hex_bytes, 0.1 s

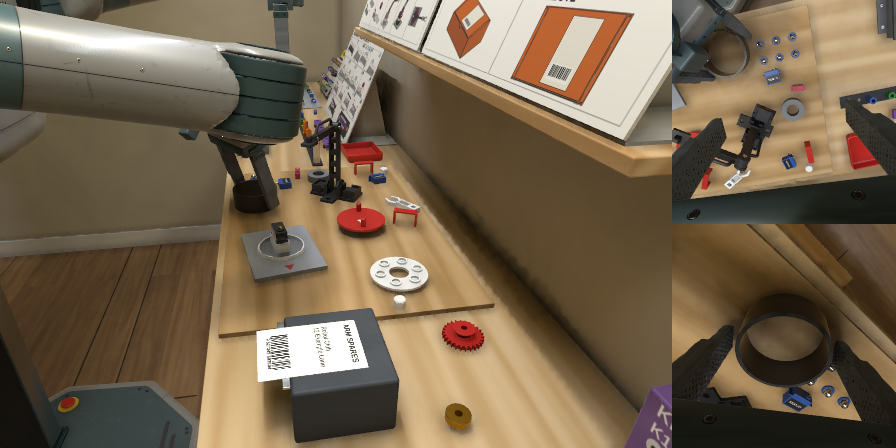R -169 399 881, 20 96 19, -68 0 73, 106. L -109 172 995, 0 100 0, -10 0 99, 128. Camera 433, 0 47 88, 100 0 0

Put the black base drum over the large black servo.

8018008007FF7F57FF2C3800800800800800800000
